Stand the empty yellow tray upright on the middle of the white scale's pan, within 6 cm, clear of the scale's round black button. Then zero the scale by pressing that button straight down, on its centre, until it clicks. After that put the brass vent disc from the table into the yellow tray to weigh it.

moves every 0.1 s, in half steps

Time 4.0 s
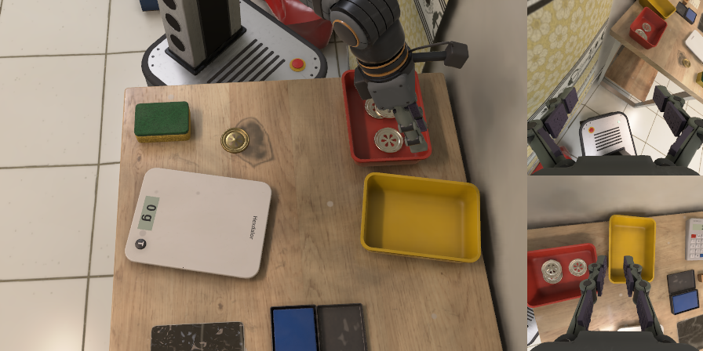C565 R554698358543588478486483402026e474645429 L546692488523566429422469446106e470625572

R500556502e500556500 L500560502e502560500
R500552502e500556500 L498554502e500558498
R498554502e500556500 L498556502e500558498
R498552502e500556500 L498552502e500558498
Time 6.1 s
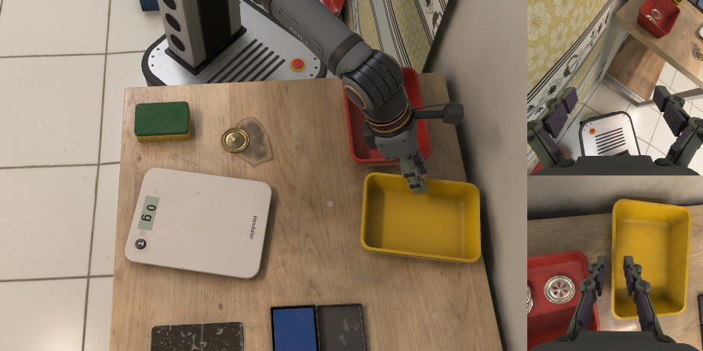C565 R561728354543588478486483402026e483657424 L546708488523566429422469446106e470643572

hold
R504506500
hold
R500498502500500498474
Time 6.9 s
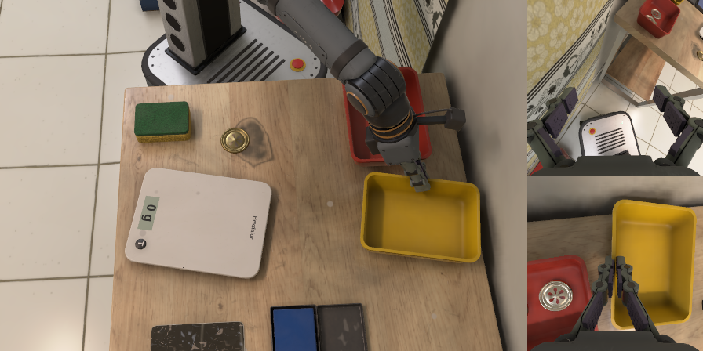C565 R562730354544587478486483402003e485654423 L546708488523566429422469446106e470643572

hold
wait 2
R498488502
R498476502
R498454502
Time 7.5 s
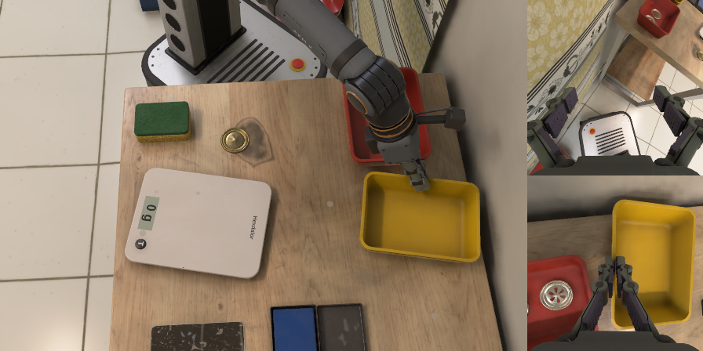C565 R562729354544587478486483402002e484655423 L546708488523566429422469446106e470643572

R494438502498502500500 L498498502
R484430497498510500500
R470434495500518500500
R454450490500530500500
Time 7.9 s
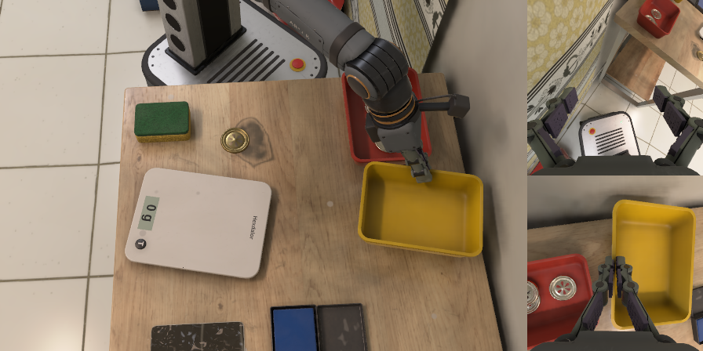C565 R560719353543587476482482403002e481659426 L546708488523566429422469446106e469643572

R441470486500540500500
R431486483500546500500
R425494481500550500500
R421498481500552500500
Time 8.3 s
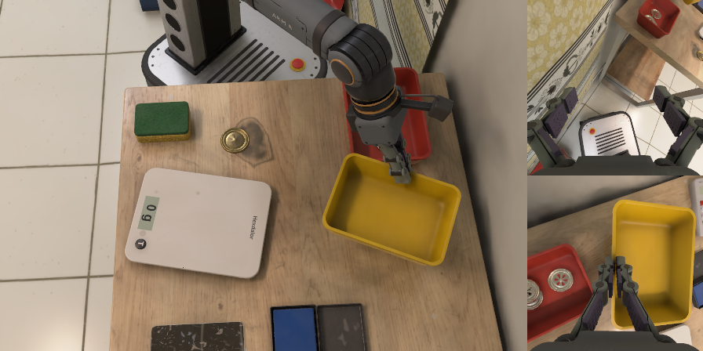C565 R550716351536587468460483410002e474663428 L546708488523566429422469446106e469643572

R419500481500552500500
R419500481500552500500
R419500481500552502500
R419500483500552502500
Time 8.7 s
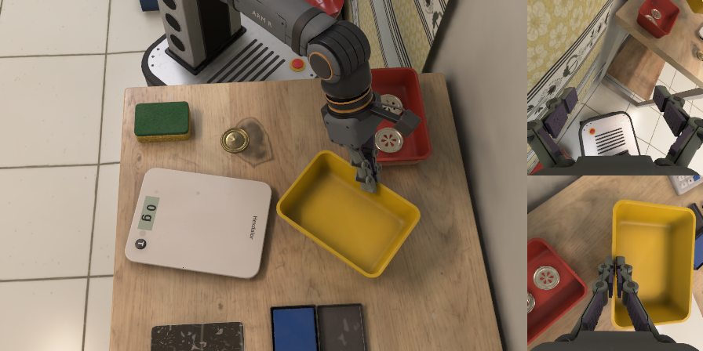C565 R538716347526588459437483425002e467666430 L546708488523566429422469446106e469643572

R421500483498554502500
R419502483498554500500
R421500481498554500500
R419500483500552500500
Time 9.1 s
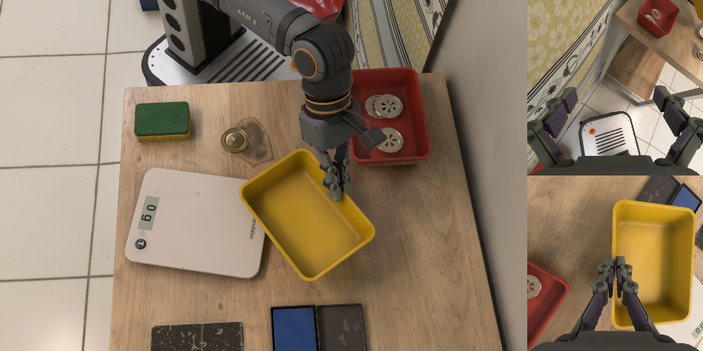C565 R525717344513587453418483446002e462667430 L546708488523566429422469446106e470643572

R419500483500552500500
R419502483500552502500
R421500483500552502500
R421500483500554502500
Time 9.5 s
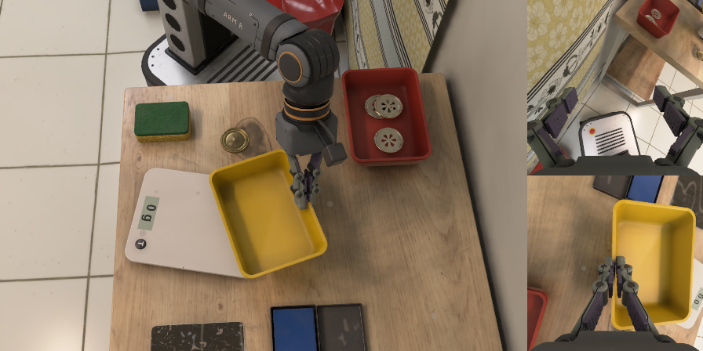C565 R512717341499588452406483471002e458667429 L546708488523566429422469446106e470643572

R421500483500554500500
R421500485498552500500
R425498485498550500500
R432498487500544502500
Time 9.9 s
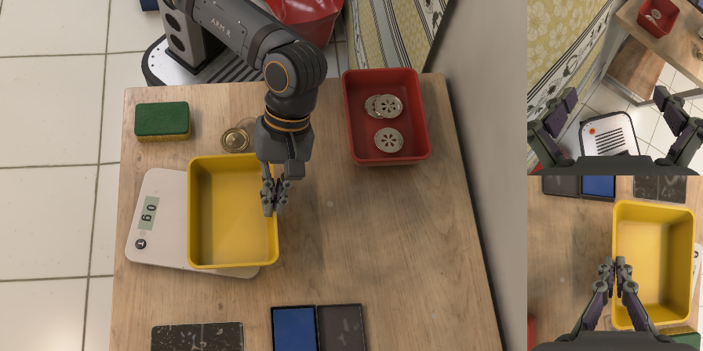C565 R500718338485588454401483499002e455666426 L546708488523566429422469446106e470643572

R444498490500536502500
R462498494500524502500
hold
hold
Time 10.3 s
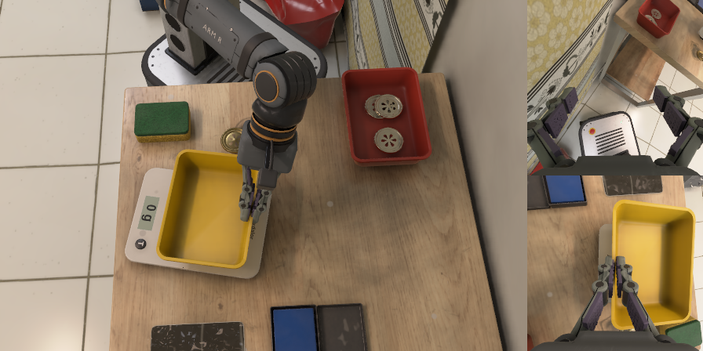C565 R493718336478587457403483515002e454665424 L546708488523566429422469446106e470643572

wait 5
R502498504
hold
hold
hold
R500500502
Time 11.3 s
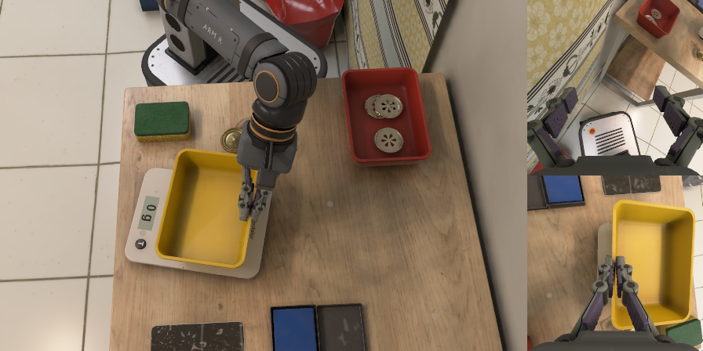C565 R493718337477587457403482516002e454665424 L546708488523566429422469446106e469643572

R500506502
R500516502
R500524502
R500528502
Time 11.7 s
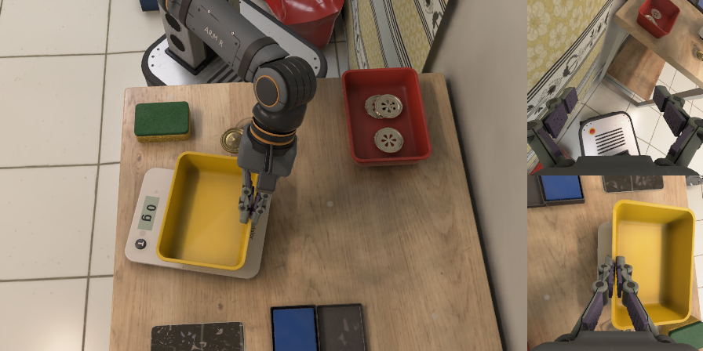C565 R493721336477587457403482516002e455665424 L546708488523566429422469446106e469643572

R500528502
R498522502
R498516502500500500520
hold
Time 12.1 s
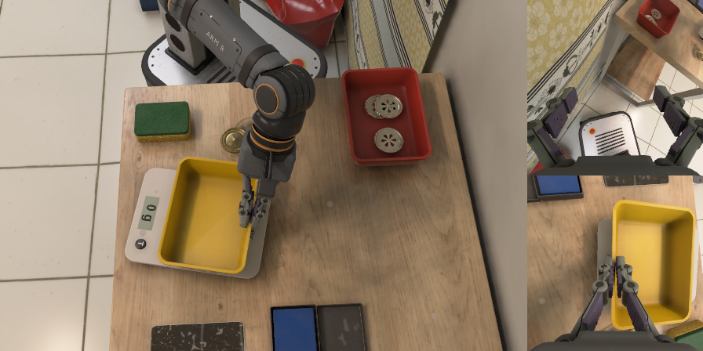C565 R493725336477587457403482516003e456665424 L546708488523566429422469446106e469643572

hold
hold
hold
hold
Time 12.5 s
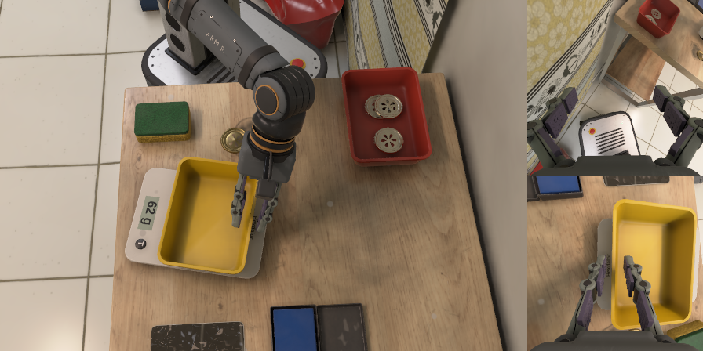C565 R493725336477587457403482516026e456665424 L546708488523566429422469446106e469643572

hold
hold
R502490506
R504480510
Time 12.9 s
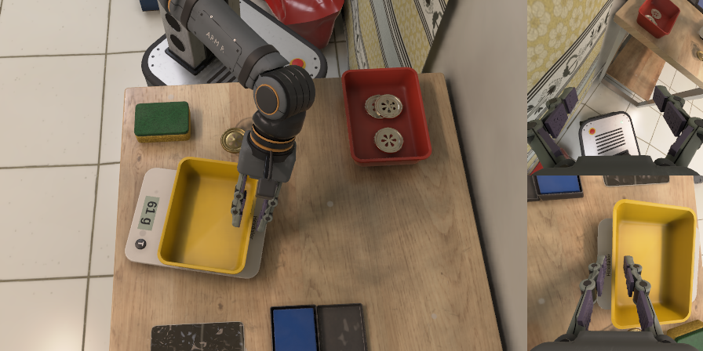C565 R493725337477587457403482516026e456665424 L546708488523566429422469446106e469643572

R501466516
R493456520504500498495
R471454515510498494500
R446460508518498491489
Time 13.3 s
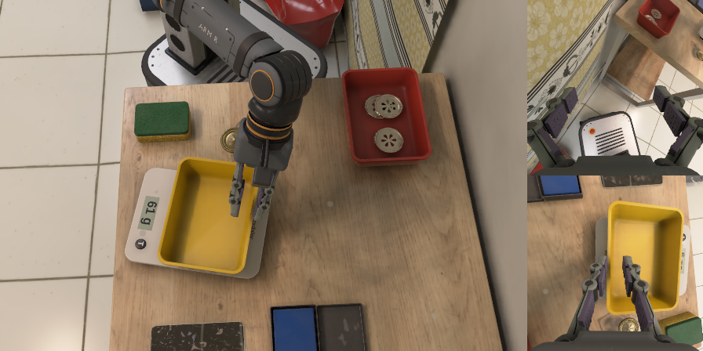C565 R491719339479589459402484515019e452665425 L546708488523566429422469446106e470643572

R414474495527496487500
R389486481533496485494
R369494473537496481500
R361496468539496482497
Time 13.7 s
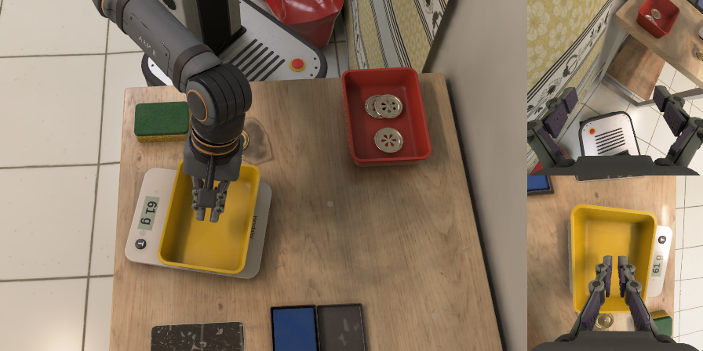C565 R474717336487596475401489510007e437658418 L546708488523566428422469446106e470643572

R361496470539496482500
R367494471537496481495
R383494473531496483500
R403494478525498485500
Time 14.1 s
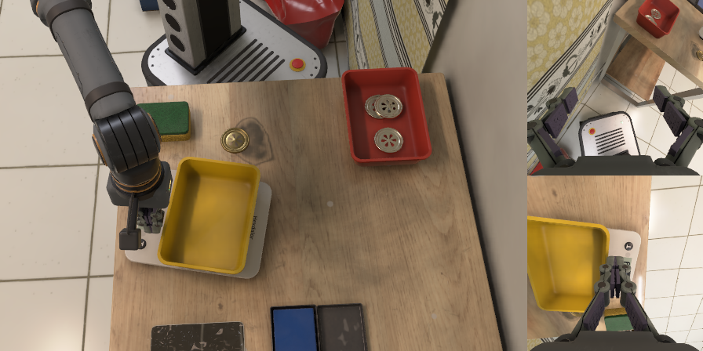C565 R454717331497600494400497506000e427647410 L546708488523566428422469446106e470643572

R436496487516498491500
R464496495
hold
hold
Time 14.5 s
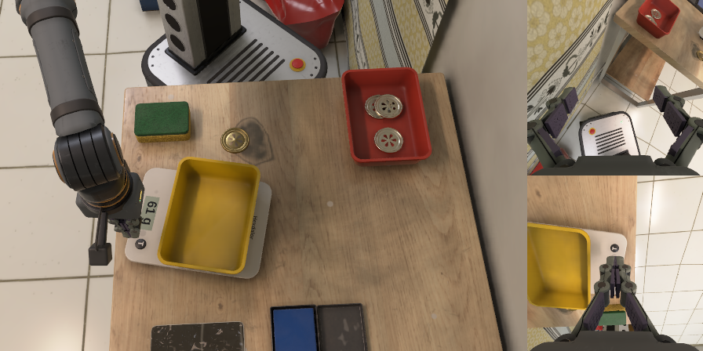C565 R448717329500600500400500506000e428644407 L546708488523566429422469446106e470643572

R500496504500500500500
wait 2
R500506502
R500514502
R500532502
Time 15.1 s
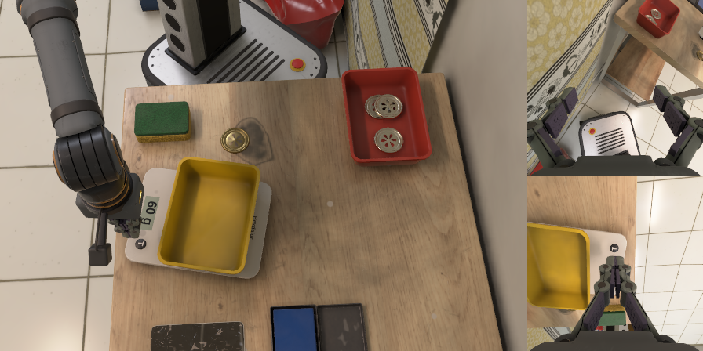C565 R448718329500600500400500506000e428644407 L546708488523566429422469446106e470643572

R500548500
R500558502
R502560500
R502552502
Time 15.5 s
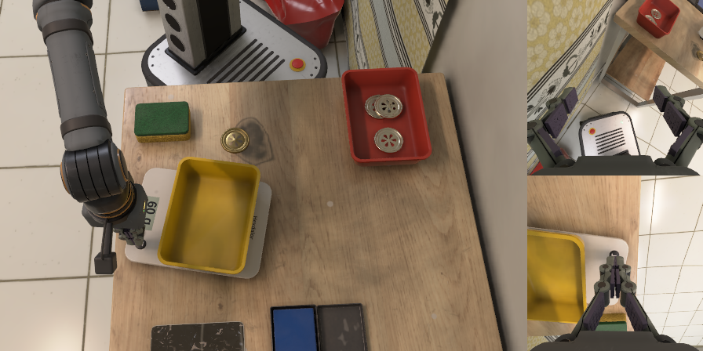C565 R448726329500600500400500506000e435646406 L546708488523566429422469446106e470643572

R502542502
R500528504
R502518504
R500508504
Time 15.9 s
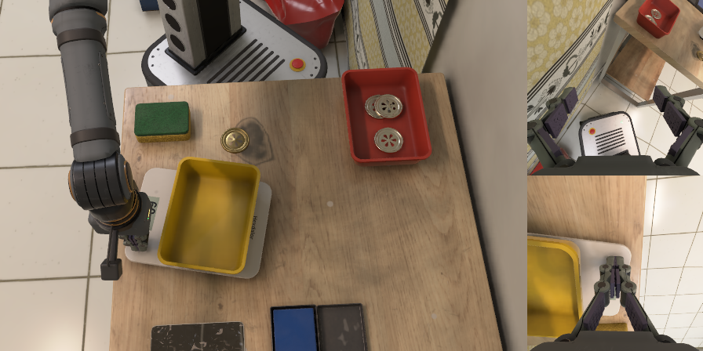C565 R448732329500600500400500506000e440646404 L546708488523566429422469446106e470643572

hold
hold
hold
R500496502
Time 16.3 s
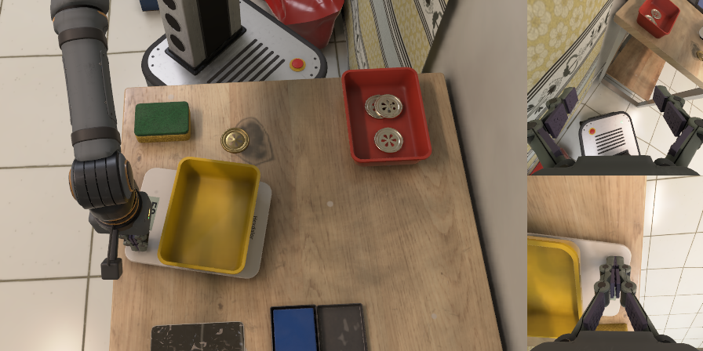C565 R448732329500600500400500506000e440645404 L546708489523566428422469446106e470643572

R500484502
R500460504
R502436508498500500509
R511422522496500500500
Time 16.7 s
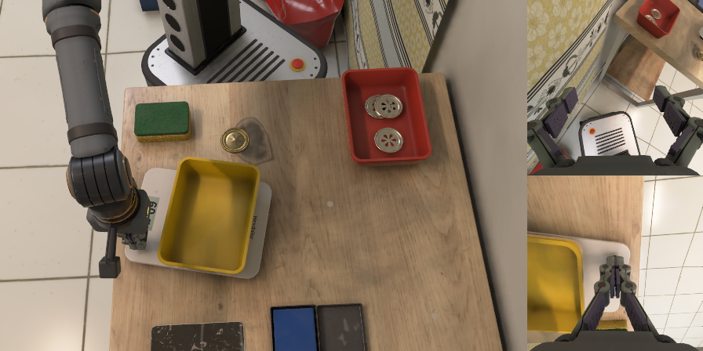C565 R448728329500600500400500506000e435646406 L546708488523566429422469446106e470643572

R522424541492500500515
R541440566488500500500
R558460590486498499521
R574478611484498501500
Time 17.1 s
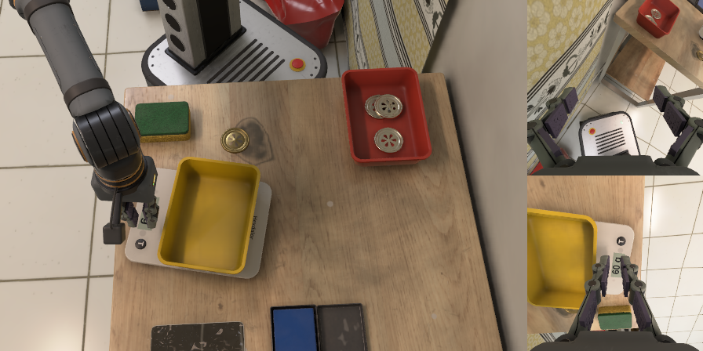C565 R453718336499600493400499506021e419645412 L546708488523566429422469446106e470643572

R581488625482498499517
R585494632480498499500
R585496632480498499518
R585498632480498499500
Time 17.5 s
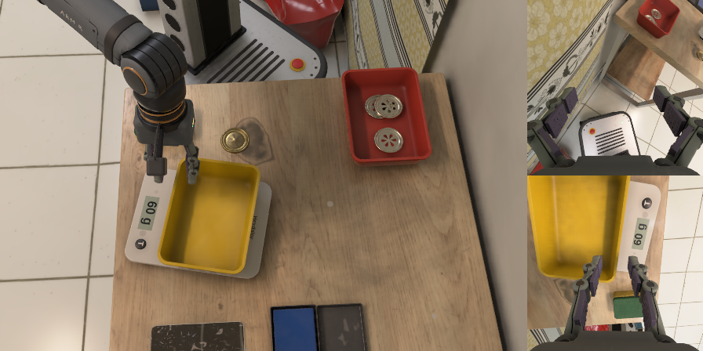C565 R465717355498598481400499505043e408642419 L546708488523566429422469446106e470643572

R585498630478500499517
R583496625478500499500
R579494617478500499512
R570494603480500499500
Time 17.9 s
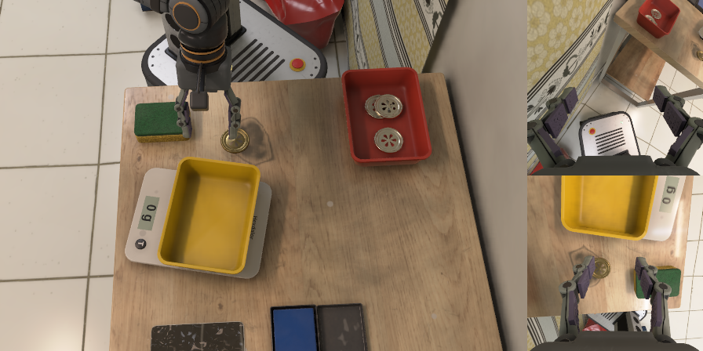C565 R478717375498595470400499504065e409655433 L546708488523566429422469446106e470643572

R557494584484500499500
R538494556
R519496531494502500500
R508498512
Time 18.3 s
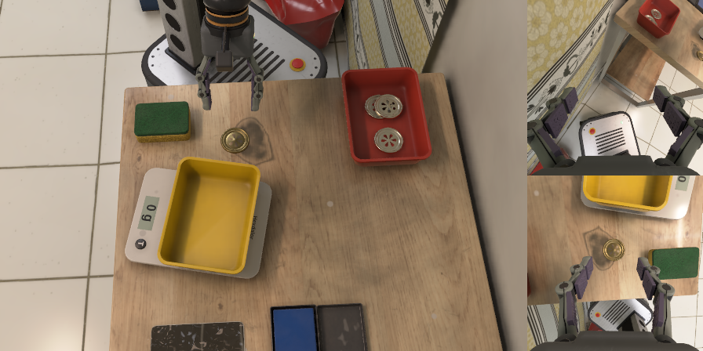C565 R485716385498593463400500504067e417666449 L546708489523566429422469446106e469643571

hold
hold
hold
R500506498
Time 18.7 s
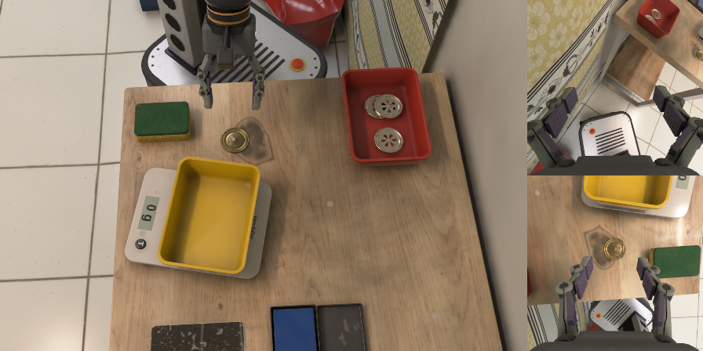C565 R485716386498593463400500505067e418667450 L546708488523566429422469446106e470643571

R500518494
R501538486
R501554478
R501568474
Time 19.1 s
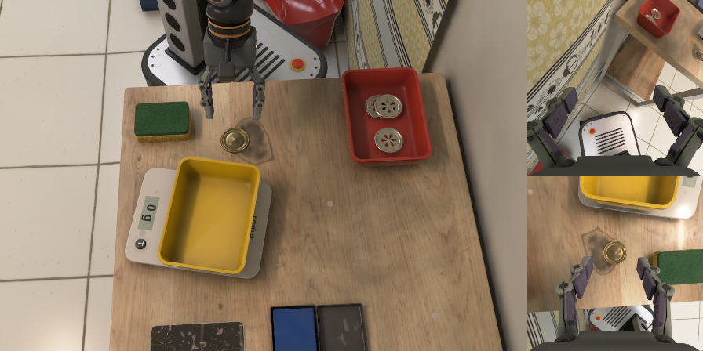C565 R485723383498593463400500505067e420668451 L546708488523566429422469446106e470643572

R499572472
R499566474
R499556478
R501540484
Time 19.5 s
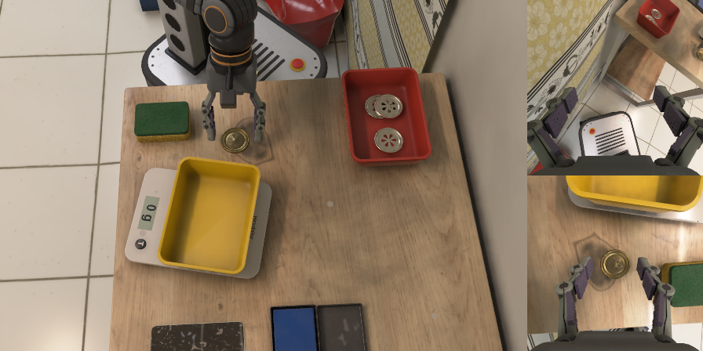C565 R485733379498593463400500505067e424670451 L546708488523566429422469446106e470643571

R500528490
R500516496
hold
hold
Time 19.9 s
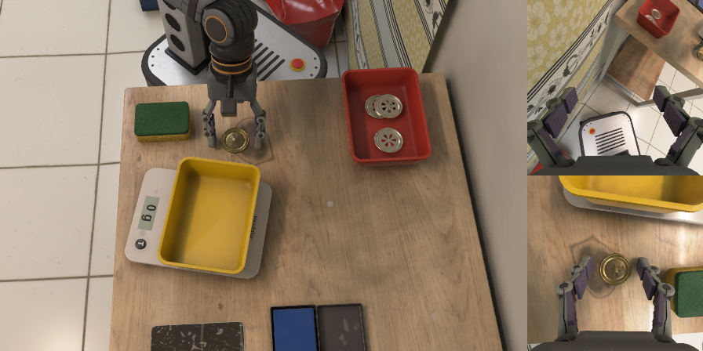C565 R485736378498593463400500505067e425670451 L546708488523566429422469446106e470643571

hold
R500498502500498500477
hold
hold
hold
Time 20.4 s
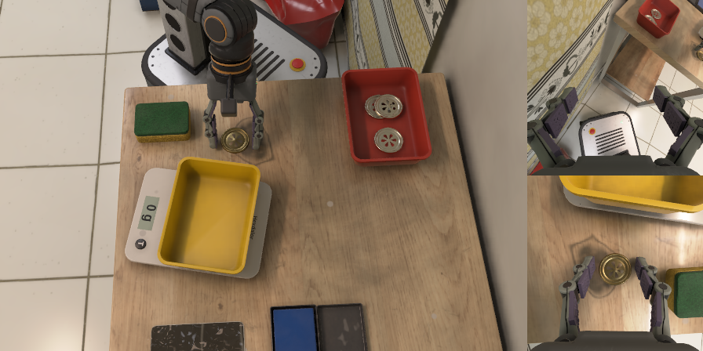C565 R485736378498593463400500504057e425670451 L546708488523566429422469446106e470643572

hold
hold
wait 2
R498494500500500500490
R498484500500500500490
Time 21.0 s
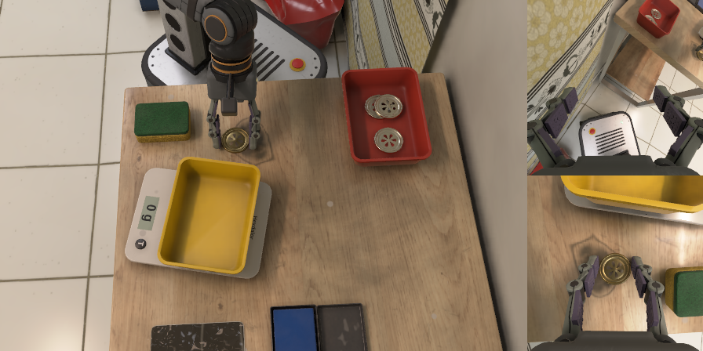C565 R485736378498593463400500504050e425670451 L546708488523566429422469446106e470643572

R500462500500500500490
R500442500
R500426496
R496418488
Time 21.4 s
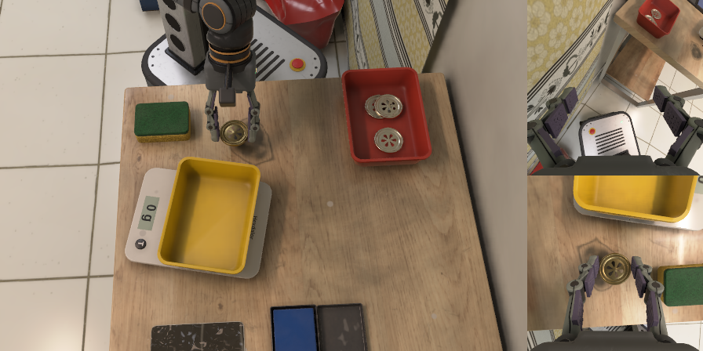C565 R485727377499593462400500504049e422668448 L546708488523566428422469446106e470643572

R493422470
R490434448
R485454421
R480472399
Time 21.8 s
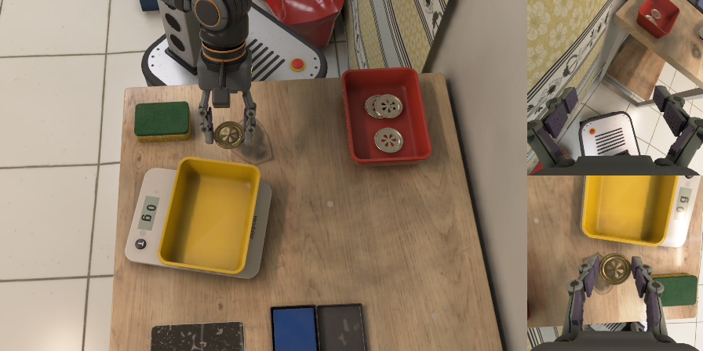C565 R484718369498593463400500504049e418663438 L546708488523566428422469446106e470643572

R477484383
R475492375
R475494377
R475494381
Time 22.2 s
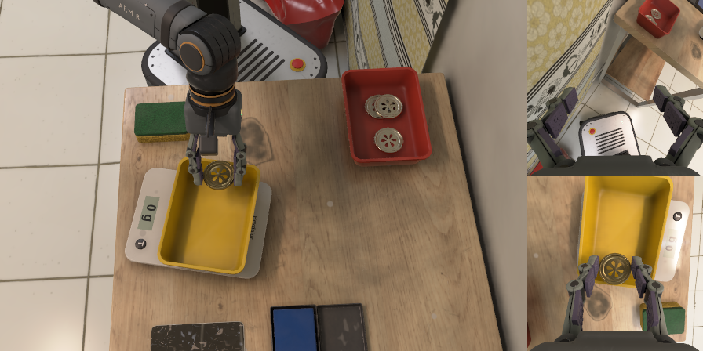C565 R480717349498593464400500504049e421658426 L546708488523566429422469446106e470643572

R478494397
R481496415
R488496445
hold
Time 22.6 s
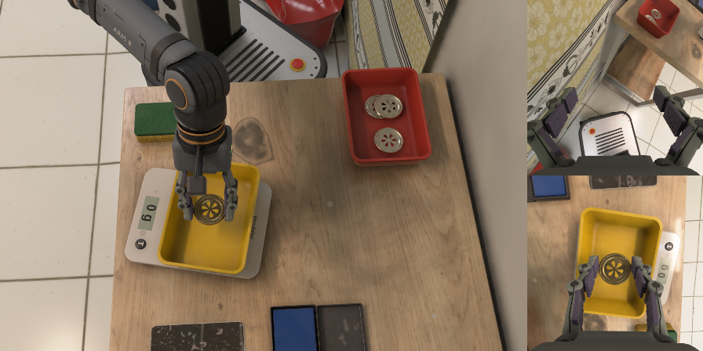C565 R477716336499593463400500504049e426656420 L546708488523566429422469446106e470643572

hold
R500498500
hold
hold
R500506502
